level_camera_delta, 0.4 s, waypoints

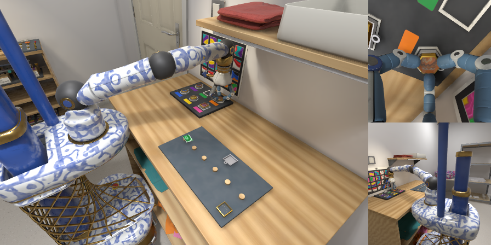R 174 529 852, 1 100 0, 84 -1 54, 27, tips 0 -23 133, 18 10 133, -18 10 133. Base. Camera 556, -1 63 78, 100 2 0

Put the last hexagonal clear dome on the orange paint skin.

R500500500500500500504t500498500i502501500m498501500
